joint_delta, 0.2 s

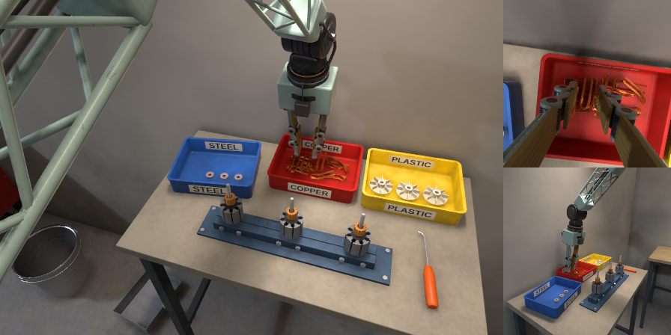R joints 26 59 73 2 40 -9, 939 -431 67, 13 -4 -99, -30 -95 0, 35. Torso joints 210. Base. Camera 212 -343 701, 72 6 -69, 3 -100 -6

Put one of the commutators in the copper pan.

R500499500500502500500 B500500500
